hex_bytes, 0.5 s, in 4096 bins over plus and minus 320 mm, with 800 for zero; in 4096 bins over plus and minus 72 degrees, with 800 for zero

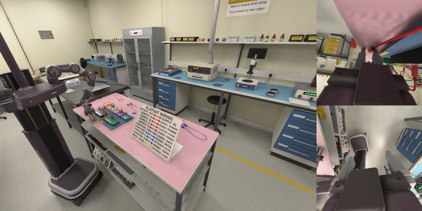R -838 349 626, 0 100 0, -34 0 -94, 94. L -695 754 1137, 49 70 -52, 72 1 69, 23. Base. Camera 773, -2 47 88, 100 3 0

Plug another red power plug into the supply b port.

7FE7FF7FF80080080000082A7FB7D8800800800C02800800800
